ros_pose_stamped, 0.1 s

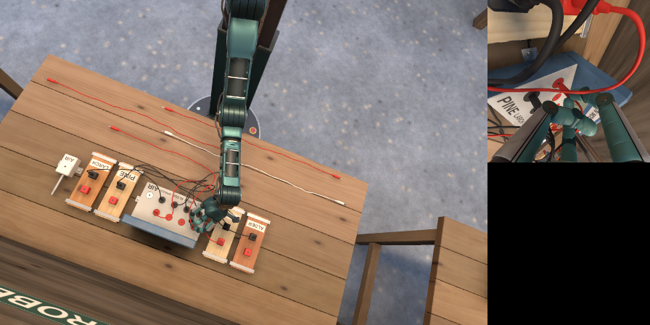R 659 94 89, 64 -38 -67, 59 -32 74, 16, tips 0 30 107, 9 5 150, -8 5 150. Base. Camera 728 119 1194, -31 5 -95, -34 93 16
pose: {position: {x: 0.6594, y: 0.0942, z: 0.0891}, orientation: {x: 0.789, y: 0.460, z: 0.197, w: 0.356}}
gripper: {position: 0.0162}
thumb: {thumb_x: 0.0000, thumb_y: 0.0298, thumb_z: 0.1068}
index: {index_x: 0.0085, index_y: 0.0049, index_z: 0.1503}
middle: {middle_x: -0.0083, middle_y: 0.0048, middle_z: 0.1501}
base: {forward: 0.0000, left: 0.0000, turn_left: 0.000}

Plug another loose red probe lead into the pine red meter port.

pose: {position: {x: 0.6585, y: 0.0943, z: 0.0780}, orientation: {x: 0.790, y: 0.462, z: 0.193, w: 0.353}}
gripper: {position: 0.0011}
thumb: {thumb_x: 0.0000, thumb_y: 0.0297, thumb_z: 0.1069}
index: {index_x: -0.0027, index_y: -0.0002, index_z: 0.1436}
middle: {middle_x: 0.0027, middle_y: -0.0012, middle_z: 0.1434}
